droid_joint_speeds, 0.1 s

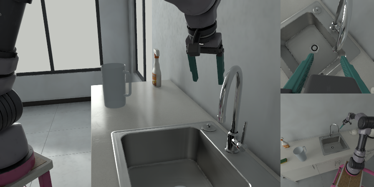R joints 68 20 9 92 5 66 -90, 598 -583 349, 44 0 -90, 3 -100 1, 62. Camera -59 -802 539, 78 54 -33, 56 -83 -2

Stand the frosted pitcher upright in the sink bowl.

[-0.20, -0.36, 0.06, 0.51, 0.04, -0.23, 0.19, 0.38]
